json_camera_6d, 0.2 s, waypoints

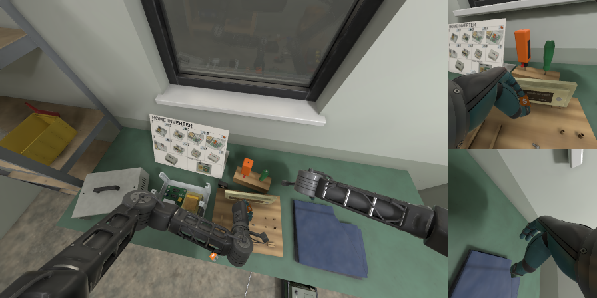R 399 177 656, 43 72 55, 52 -69 50, 67, tips 15 5 124, 24 85 126, 6 89 125, -10 40 66. L 113 272 685, 44 24 86, 34 85 -41, 14, tips 15 -27 124, 15 -66 125, 7 -45 64, -10 -43 56. Base. Head 11 59. Camera 826, 0 -52 -86
{"right": {"position": [0.399, 0.177, 0.656], "rotation": [-0.741, -0.072, 0.668, 0.519, -0.692, 0.501], "gripper": 0.067, "thumb": [0.015, 0.005, 0.124], "index": [0.024, 0.085, 0.126], "middle": [0.006, 0.089, 0.125], "ring": [-0.010, 0.040, 0.066]}, "left": {"position": [0.113, 0.272, 0.685], "rotation": [0.829, -0.476, -0.294, 0.340, 0.846, -0.412], "gripper": 0.014, "thumb": [0.015, -0.027, 0.124], "index": [0.015, -0.066, 0.125], "middle": [0.007, -0.045, 0.064], "ring": [-0.010, -0.043, 0.056]}, "base": [0.000, 0.000, 0.000], "head": [0.199, 1.028]}

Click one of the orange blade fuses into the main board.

{"right": {"position": [0.375, 0.181, 0.650], "rotation": [-0.774, -0.282, 0.567, 0.612, -0.562, 0.557], "gripper": 0.033, "thumb": [0.015, 0.022, 0.124], "index": [0.024, 0.069, 0.125], "middle": [0.006, 0.070, 0.125], "ring": [-0.010, 0.040, 0.066]}, "left": {"position": [0.166, 0.245, 0.660], "rotation": [0.739, -0.406, -0.538, 0.292, 0.912, -0.288], "gripper": 0.000, "thumb": [0.016, -0.034, 0.122], "index": [0.016, -0.059, 0.124], "middle": [0.007, -0.045, 0.064], "ring": [-0.010, -0.043, 0.056]}, "base": [0.000, 0.000, 0.001], "head": [0.212, 1.031]}
